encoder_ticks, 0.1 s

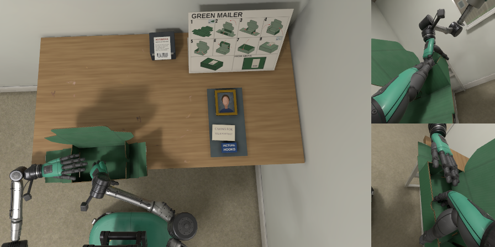R joints 78 30 -70 104 62 -81 12, 489 -13 831, -9 -25 -96, 57 78 -25, 96, tips 16 -7 125, 21 101 126, 3 107 124, -13 101 122, -27 97 106. L joints 30 27 -7 87 101 -82 -67, 510 136 807, 1 -62 -78, -21 77 -61, 29, tips 56 -104 74, 27 -144 97, 4 -153 102, -17 -145 98, -40 -121 86. Torso joints 176. Base. Camera 526 -355 1928, 18 0 -98, 0 -100 0
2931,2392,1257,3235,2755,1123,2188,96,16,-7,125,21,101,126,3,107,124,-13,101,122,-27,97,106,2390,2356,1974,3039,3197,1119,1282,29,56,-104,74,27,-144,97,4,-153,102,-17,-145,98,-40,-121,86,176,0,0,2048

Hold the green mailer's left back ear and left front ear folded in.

2933,2377,1245,3203,2769,1104,2174,81,15,-5,126,21,99,127,4,101,126,-13,97,122,-28,97,106,2403,2354,1960,3012,3193,1112,1316,30,57,-104,74,27,-144,97,4,-153,102,-17,-145,98,-45,-116,91,175,0,0,2048
